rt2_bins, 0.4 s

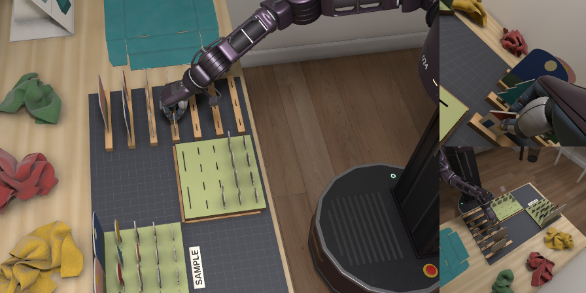R 707 -113 79, 7 0 -100, 100 -1 7, 0, tips 13 32 105, 14 45 106, 5 36 62, -8 33 55, -17 33 50. Base. Camera 727 744 1206, -9 -55 -83, -99 16 0

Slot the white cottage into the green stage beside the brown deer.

0 128 128 135 128 128 128 255 129 131 127 129 124 127 128 128 125 128 128 126 128 128 126 128 128 128
